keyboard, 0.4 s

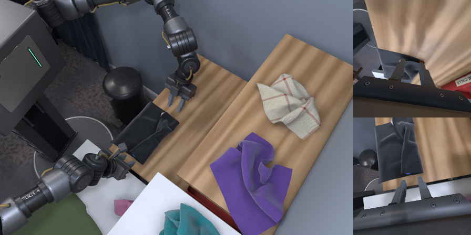R -204 987 349, 32 85 42, 80 0 -61, 30. L -34 986 574, -25 91 -34, 80 0 -60, 36. Base. Camera 1842, -2 88 47, 100 3 0

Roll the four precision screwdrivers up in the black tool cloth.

R> a1 r8 k1 j1 L> a16 r17 s19 i10 l8
